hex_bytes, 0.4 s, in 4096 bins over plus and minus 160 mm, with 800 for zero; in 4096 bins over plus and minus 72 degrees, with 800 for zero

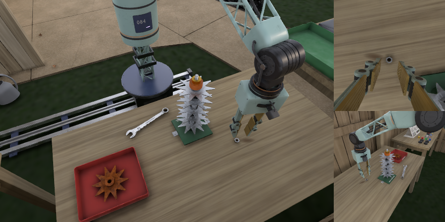R 266 655 409, -1 100 1, -100 -1 -10, 42. Camera 741, -3 79 62, 100 4 0

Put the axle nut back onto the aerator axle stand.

804801905800800800C25
